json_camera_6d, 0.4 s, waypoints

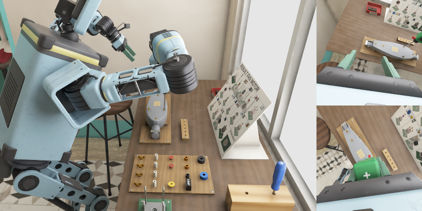R 33 -123 1212, 12 67 73, 94 17 -31, 42. L -135 -261 1404, 63 66 40, 2 50 -87, 75. Base. Camera 716, 0 -87 -49
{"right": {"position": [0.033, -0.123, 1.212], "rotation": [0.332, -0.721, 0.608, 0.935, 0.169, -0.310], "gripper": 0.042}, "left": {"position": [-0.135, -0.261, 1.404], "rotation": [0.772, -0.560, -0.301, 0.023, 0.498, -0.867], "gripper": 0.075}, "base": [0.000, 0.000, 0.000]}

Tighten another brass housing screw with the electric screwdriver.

{"right": {"position": [0.034, -0.116, 1.217], "rotation": [0.335, -0.722, 0.605, 0.935, 0.174, -0.310], "gripper": 0.032}, "left": {"position": [-0.134, -0.261, 1.404], "rotation": [0.773, -0.559, -0.300, 0.023, 0.498, -0.867], "gripper": 0.075}, "base": [0.000, 0.000, 0.000]}
